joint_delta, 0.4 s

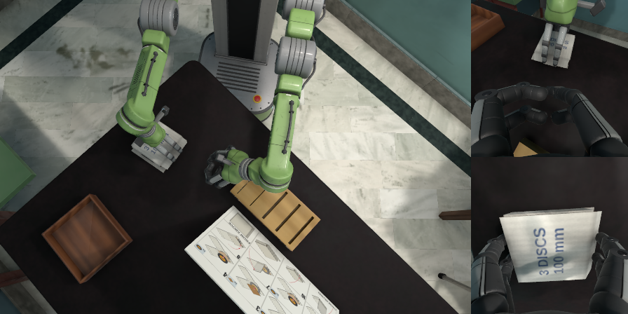R joints -2 10 67 25 45 -126 -18, 592 -176 869, 1 1 -100, 43 90 1, 126, tips 19 -71 146, 18 79 143, -18 80 142, -18 -67 149. L joints 0 41 41 12 89 -121 38, 645 18 951, -11 -72 -68, -99 15 0, 0, tips 0 0 147, 18 -11 108, -18 -11 108, -18 11 108. Torso joints 677. Base. Camera 810 119 1951, -19 -3 -98, -18 98 1

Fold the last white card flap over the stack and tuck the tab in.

R511485512510516507490491t500501501i500493503m500494503r500508502 L500499501500500500500500t500500500i500500500m500500501r500500500 B500500500
